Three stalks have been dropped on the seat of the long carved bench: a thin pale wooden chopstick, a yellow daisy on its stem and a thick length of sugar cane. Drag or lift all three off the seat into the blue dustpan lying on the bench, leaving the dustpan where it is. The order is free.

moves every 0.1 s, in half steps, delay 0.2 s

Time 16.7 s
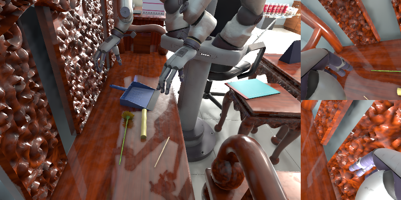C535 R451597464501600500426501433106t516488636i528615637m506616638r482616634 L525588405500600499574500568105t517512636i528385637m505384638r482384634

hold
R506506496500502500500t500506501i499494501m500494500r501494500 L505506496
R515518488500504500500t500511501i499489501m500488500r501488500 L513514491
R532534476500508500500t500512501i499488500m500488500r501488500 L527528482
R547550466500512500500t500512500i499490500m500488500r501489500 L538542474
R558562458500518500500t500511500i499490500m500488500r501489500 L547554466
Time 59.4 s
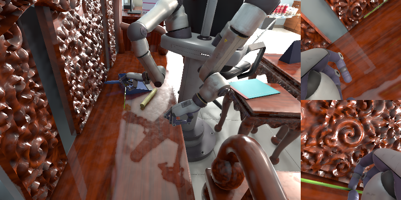C535 R465647494449586496419453534000t517542612i524557614m506532581r489528572 L536637397500600500600500503009t517471613i525427614m506464599r489469588

R499498607504496475500
R500498610503498472500
R500500610503498472500
R498508609503498472500
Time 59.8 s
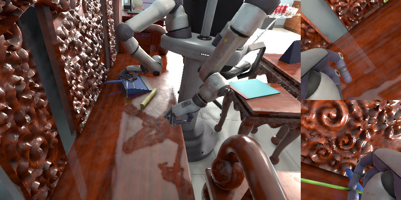C535 R465648518463593497412466532000t517542612i524557614m506532581r489528572 L536637397500600500600500503009t517471613i525427614m506464599r489469588

R500532592503500477500
R500556570504500484500
R500566540503500490500
R501560516
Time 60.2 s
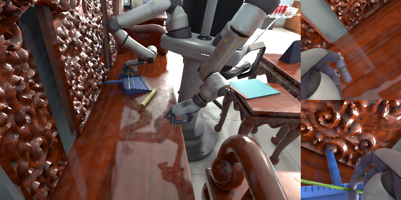C535 R466651540482598498406483530000t517542612i524557614m506532581r489528572 L536636397500600500600500503009t517471613i525427614m506464599r489469588

R501546503500500500500
R500530500
hold
R500504500
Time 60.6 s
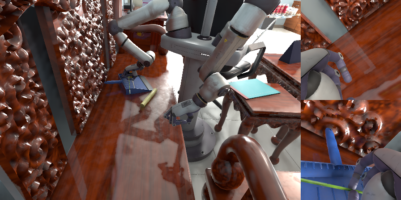C535 R467663545486599499405487530000t517542612i524557614m506532581r489528572 L536637397500600500600500503009t517471613i525427614m506464599r489469588

hold
hold
Rt500501500i500497498m500500499
R500502500t500501500i500499499
R500504500t500499500i500501500m500500501
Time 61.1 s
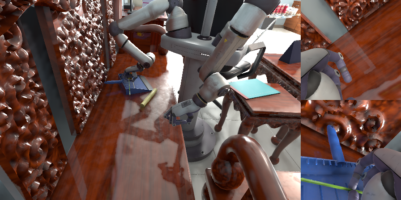C535 R466665545486599499405487530000t517542612i524557614m505532581r489528572 L536637397500600500600500503009t517471613i525427614m505464599r489469588

Rt500498500i500501500m500500501
Rt500497501i500502500
Rt500497502i500502500
Rt500495500i501507500m500500503r500500503
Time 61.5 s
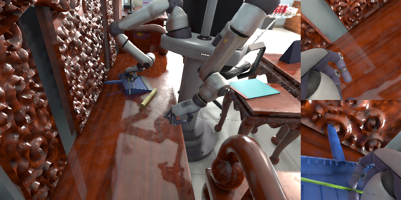C535 R466665545486599499405487530000t517541613i524558614m506532581r489528572 L536637397500600500600500503009t517471613i525427614m505464599r489469588

R500496500t500492499i501510500m500502509r500501509
R500488500t500495499m500503510r500502510
R500476500m500503510r500502510
R498458499m500503508r500501508
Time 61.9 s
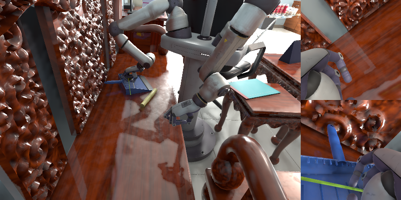C535 R466665545486599499405487530000t517535613i524565614m505532585r489528575 L536637397500600500600500503009t517471613i525427614m505464599r489469588

R493440496m500502506
R475432487
R461436480r500500501
R465448480m500500501
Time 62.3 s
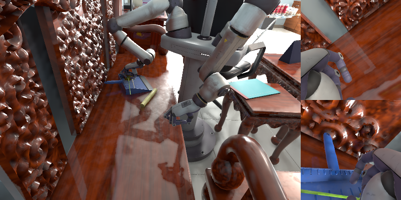C535 R466656545486599499405487530004t517532613i525569614m506536597r489530587 L536637397500600500600500503009t517471613i525427614m505464599r489469588

R479464485
R490480493r500501501
R498494499
R500500500
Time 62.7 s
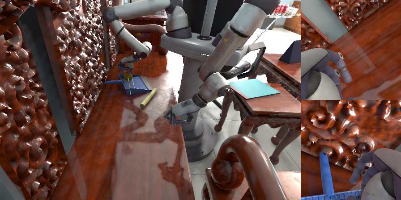C535 R459645541486599499405487530004t517532613i525569614m505536598r489530587 L536637397500600500600500503009t517471613i525427614m506464599r489469588

hold
Ri500501500
Rt501498505i500505508m500503505r500500501
Rt504487517i501518520m500517522r500506514
Rt502472522i503534522m500546536r498527536
Rt494464517i503538513m500564532r496559543
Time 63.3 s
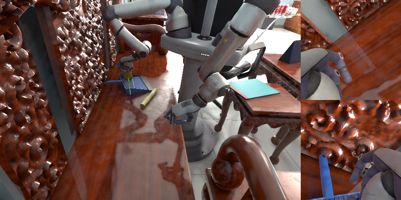C535 R459644541486599499405487530006t518532614i525571617m505537600r489531589 L536637397500600500600500503009t517471613i525427614m505464599r489469588

Rt495470506i502525503m500560516r494569529
Rt501483500
Rt501493498i500503499m500516499r498524500
Rt500498499r499514498
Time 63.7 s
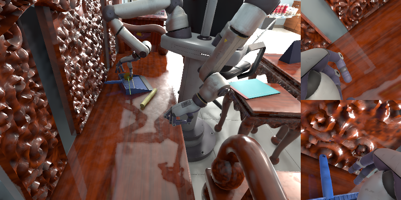C535 R459644541486599499405487530095t515495637i528612638m505600639r485585635 L536637397500600500600500503009t517471613i525427614m506464599r489469588

hold
Lt501502504i500495508m500498504r500500501
Lt504512516i501483520m500489519r500494511
Lt500526523i502468523m500454537r498474536
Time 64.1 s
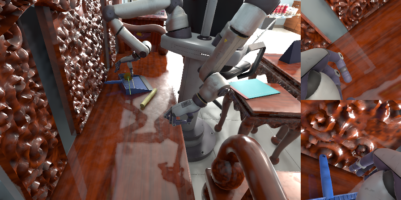C535 R459644541486599499405487530106t517488635i528615637m506616638r483614634 L536637397500600500600500503009t517471613i525427614m506464599r489469588

Lt497535517i503466513m500435533r496444544
Lt497527506i502479503m500437517r494425530
Lt500515499
Lt500506498i500496499m500484499r497471499
